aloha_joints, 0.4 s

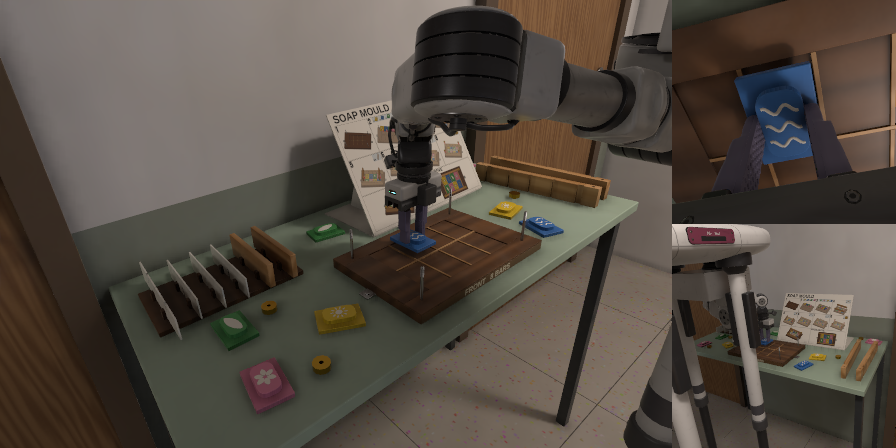R joints -83 108 102 133 85 69 -46, 574 119 55, 0 1 -100, -2 -100 -1, 33. Torso joints 640. Base. Camera 70 677 445, 73 -53 -44, -61 -79 -7
[-1.454, 1.877, 1.783, 2.315, 1.487, 1.212, -0.797, 0.30, 0.640, 0.000, 0.000, 0.000]

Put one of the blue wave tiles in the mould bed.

[-1.452, 1.866, 1.794, 2.311, 1.497, 1.202, -0.796, 0.18, 0.640, 0.000, 0.000, 0.000]
